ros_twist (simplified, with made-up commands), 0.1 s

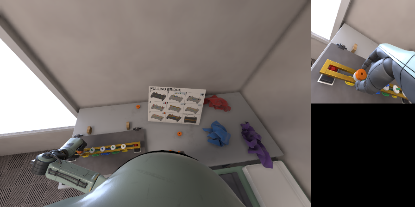R 267 523 133, 0 0 -100, 100 8 0, 24, tips 19 27 148, 20 86 150, 8 53 88, -14 48 79. Base. Head 10 53. Camera 103 13 948, 60 10 -80, 17 -98 0

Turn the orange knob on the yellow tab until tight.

twist: {linear: {x: 0.000, y: -0.002, z: -0.007}, angular: {x: 0.01, y: 0.05, z: 1.46}}
gripper: {position: 0.023}
thumb: {thumb_x: 0.000, thumb_y: 0.000, thumb_z: 0.000}
index: {index_x: 0.000, index_y: 0.000, index_z: 0.000}
middle: {middle_x: 0.000, middle_y: 0.000, middle_z: 0.000}
ring: {ring_x: 0.000, ring_y: 0.000, ring_z: 0.000}
cmd_vel: {linear: {x: 0.000, y: 0.000}, angular: {z: 0.00}}
head: {pan: 0.00, tilt: 0.00}
